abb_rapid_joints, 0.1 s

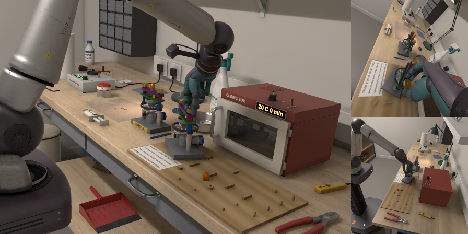R joints 2 24 -5 91 44 61 -93, 549 60 161, -1 -1 -100, 41 91 -1, 30, tips 15 24 124, 23 69 126, 6 70 126, -10 40 66, -21 39 59. Torso joints 665. Base. Camera -97 -702 456, 58 75 -31, 80 -59 7
MoveAbsJ [2.1,24.2,-5.3,91.3,43.5,60.5,-93.5], vmax, fine, tool0;
g_MoveTo 30.1;
Set_thumb [14.6,24.2,124.4];
Set_index [23.3,68.9,125.9];
Set_middle [6.0,69.7,125.5];
Set_ring [-9.7,40.0,66.2];
Set_little [-20.9,38.9,59.4];
Set_torso [665.4];
Set_base [0.0,0.0,0.0];

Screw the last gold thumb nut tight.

MoveAbsJ [5.0,29.6,-2.3,83.4,40.3,73.3,-106.2], vmax, fine, tool0;
g_MoveTo 19.6;
Set_thumb [14.6,29.2,124.4];
Set_index [23.3,61.9,125.9];
Set_middle [6.6,64.7,125.5];
Set_ring [-9.7,39.9,65.3];
Set_little [-20.6,38.9,59.6];
